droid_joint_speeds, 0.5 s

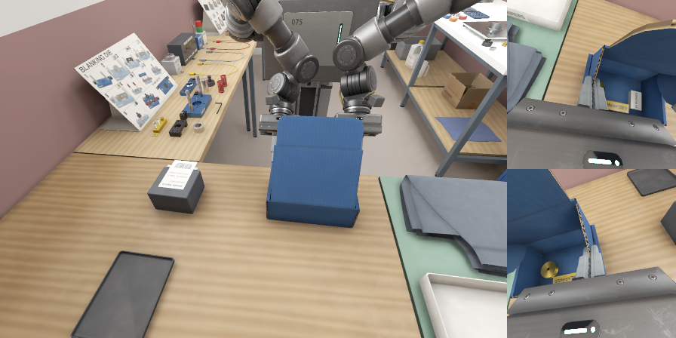R joints 118 -11 -133 125 -76 -44 52, 553 -77 130, 83 1 -56, 0 -100 -2, 2. L joints 118 5 -125 127 -74 -37 36, 552 123 141, 74 3 -67, 5 -100 2, 2. Torso joints 704. Base. Camera 1053 -21 578, -70 -17 -69, -19 98 -5

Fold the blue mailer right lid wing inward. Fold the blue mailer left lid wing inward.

[0.00, 0.00, 0.00, 0.00, 0.00, 0.00, 0.00, 1.00, 0.00, 0.01, 0.00, 0.00, 0.00, 0.00, -0.01, 0.44, 0.000, 0.000, 0.000, 0.000]
